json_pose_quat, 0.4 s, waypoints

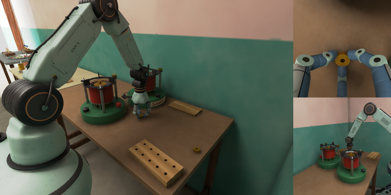R 441 -67 16, 0 0 -100, 99 -13 0, 22, tips 0 -18 146, 16 10 146, -17 10 146. Base. Camera -246 -485 506, 79 44 -43, 48 -88 -2
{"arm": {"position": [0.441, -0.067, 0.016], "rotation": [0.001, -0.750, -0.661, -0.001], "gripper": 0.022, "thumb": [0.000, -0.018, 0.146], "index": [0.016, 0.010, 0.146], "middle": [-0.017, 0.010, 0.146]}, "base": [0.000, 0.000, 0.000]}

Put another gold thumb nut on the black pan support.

{"arm": {"position": [0.441, -0.067, 0.028], "rotation": [0.001, -0.734, -0.679, -0.001], "gripper": 0.007, "thumb": [0.000, -0.011, 0.143], "index": [0.005, 0.003, 0.141], "middle": [-0.007, 0.004, 0.141]}}
